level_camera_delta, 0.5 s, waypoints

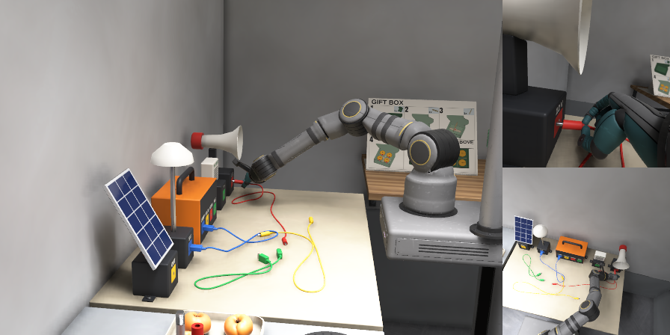R -18 545 1911, -52 73 45, 41 -25 88, 0, tips 11 32 90, 16 42 91, 6 38 52. Base. Camera 579, 0 25 97, 100 -1 0

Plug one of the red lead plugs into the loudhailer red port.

R496500500500500500500t508522483i505480482m500500500 B500500500
